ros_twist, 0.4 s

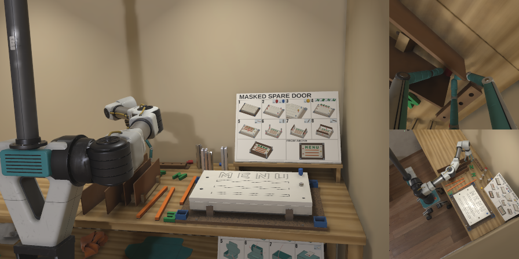R 760 -12 32, 4 -19 -98, 99 12 1, 20, tips 0 -36 199, 6 4 200, -6 3 200. Base. Camera -780 -635 609, 94 23 -25, 22 -97 -6

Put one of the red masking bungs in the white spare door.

twist: {linear: {x: -0.004, y: 0.000, z: -0.027}, angular: {x: 0.00, y: 0.00, z: 0.00}}
gripper: {position: 0.019}
thumb: {thumb_x: 0.000, thumb_y: 0.000, thumb_z: 0.000}
index: {index_x: 0.000, index_y: 0.000, index_z: 0.000}
middle: {middle_x: 0.000, middle_y: 0.000, middle_z: 0.000}
cmd_vel: {linear: {x: 0.000, y: 0.000}, angular: {z: 0.000}}
